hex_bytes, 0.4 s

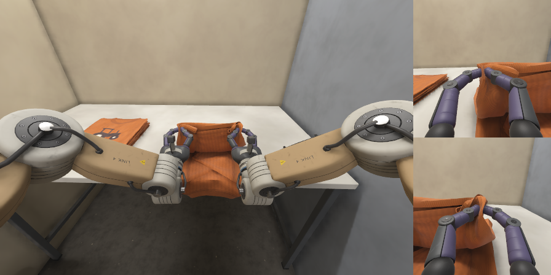R 124 278 496, -1 -21 98, 100 -1 1, 0, tips 0 -10 144, 0 6 143. L -101 276 498, -1 -21 98, 100 0 1, 0, tips 0 11 143, 0 -5 142. Base. Head 0 31. Camera 1218, 0 53 85, 100 0 0

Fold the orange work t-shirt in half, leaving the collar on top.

7C480992C800800800FFF8008008008008008007BC80892C800800800FFF8008008008008008006BC800804800800
